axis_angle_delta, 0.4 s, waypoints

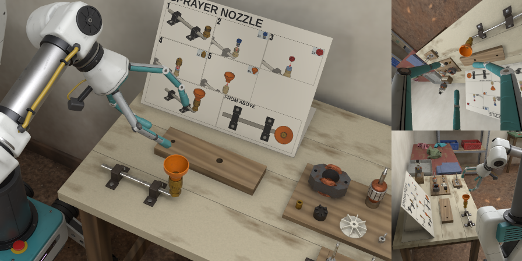R 521 7 259, 58 28 -77, -46 89 -3, 94, tips 0 -54 199, 46 27 199, -46 27 199. Camera 890 -743 1123, -26 64 -73, 91 42 5

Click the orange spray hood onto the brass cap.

position: -0.5 -0.2 1.5; rotation: 0.40 -0.91 0.00 9.1; gripper: 9.5; thumb: 0.0 0.0 0.0; index: 0.0 0.0 0.0; middle: 0.0 0.0 0.0
